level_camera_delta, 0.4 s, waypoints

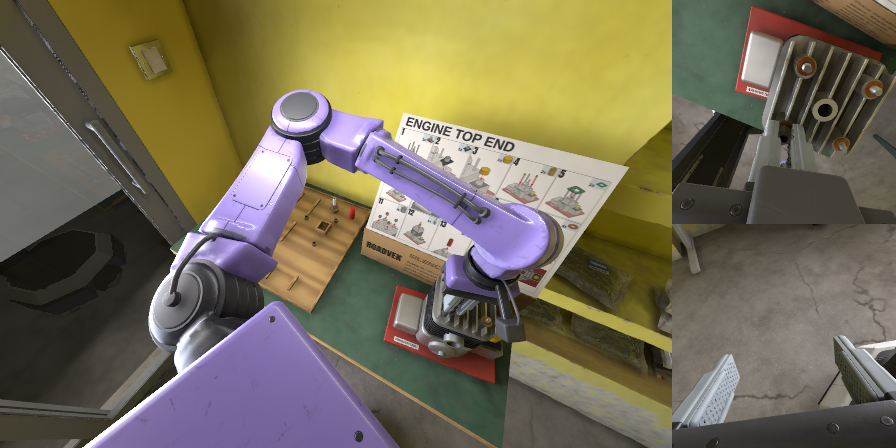R 83 1003 -390, -61 57 -55, -68 0 74, 94. L 224 455 185, 0 100 0, 97 0 -24, 12. Base. Head 48 50. Camera 1489, 0 77 64, 100 0 0

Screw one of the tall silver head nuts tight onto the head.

R500500500 L500500500500605500488 B500500500
